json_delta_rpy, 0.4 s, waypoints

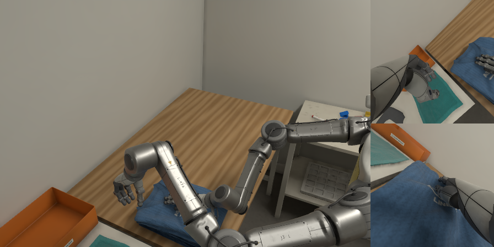R 662 244 37, 25 3 -97, 96 11 25, 39, tips 31 105 101, 29 154 105, 5 166 110, -19 157 105. L 731 461 284, -20 2 -98, -97 9 20, 32, tips 15 -27 134, 25 -74 135, 7 -75 135, -11 -75 131. Base. Camera 169 1003 1073, 46 -71 -54, -84 -55 -1

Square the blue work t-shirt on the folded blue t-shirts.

{"right": {"position": {"x": -1.4, "y": -0.3, "z": -10.7}, "thumb": {"thumb_x": 0.1, "thumb_y": -0.8, "thumb_z": 0.7}, "index": {"index_x": 0.0, "index_y": 0.6, "index_z": -0.6}, "middle": {"middle_x": 0.0, "middle_y": -0.4, "middle_z": -0.1}, "ring": {"ring_x": -0.5, "ring_y": -0.8, "ring_z": 0.2}}, "left": {"position": {"x": 0.0, "y": 0.1, "z": 0.0}, "grip": 0.31, "thumb": {"thumb_x": 0.3, "thumb_y": 0.2, "thumb_z": 0.0}, "index": {"index_x": 0.0, "index_y": 0.8, "index_z": 0.0}, "middle": {"middle_x": -0.5, "middle_y": 0.8, "middle_z": 0.6}, "ring": {"ring_x": 0.0, "ring_y": 0.3, "ring_z": -0.1}}, "base": {"forward": 0.1, "left": 0.0, "turn_left": 0.0}}
